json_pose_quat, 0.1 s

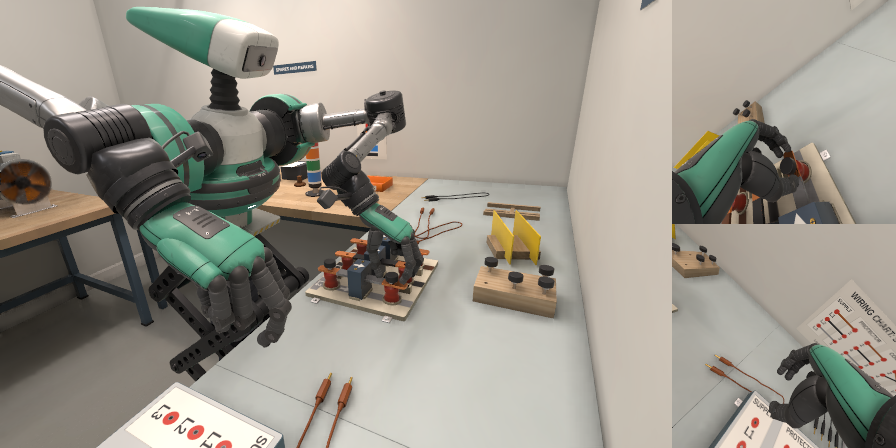R 457 -411 993, 0 1 -100, 99 16 0, 40, tips 15 19 124, 24 74 125, 6 74 126, -10 41 66, -22 39 60. L 483 -50 872, 0 -1 -100, -100 -5 0, 34, tips 15 -22 125, 24 -72 125, 6 -71 125, -10 -41 66, -21 -39 59. Base. Camera 701 -630 1216, -47 81 -36, 88 48 -6
{"right": {"position": [0.457, -0.411, 0.993], "rotation": [0.002, -0.647, -0.763, -0.003], "gripper": 0.040, "thumb": [0.015, 0.019, 0.124], "index": [0.024, 0.074, 0.125], "middle": [0.006, 0.074, 0.126], "ring": [-0.010, 0.041, 0.066], "little": [-0.022, 0.039, 0.060]}, "left": {"position": [0.483, -0.050, 0.872], "rotation": [0.004, 0.726, -0.688, 0.006], "gripper": 0.034, "thumb": [0.015, -0.022, 0.125], "index": [0.024, -0.072, 0.125], "middle": [0.006, -0.071, 0.125], "ring": [-0.010, -0.041, 0.066], "little": [-0.021, -0.039, 0.059]}, "base": [0.000, 0.000, 0.000]}

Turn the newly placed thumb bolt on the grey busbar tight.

{"right": {"thumb": [0.015, 0.020, 0.124], "little": [-0.021, 0.039, 0.060]}, "left": {"position": [0.483, -0.050, 0.871], "rotation": [0.003, 0.873, -0.489, 0.005], "little": [-0.022, -0.040, 0.059]}}
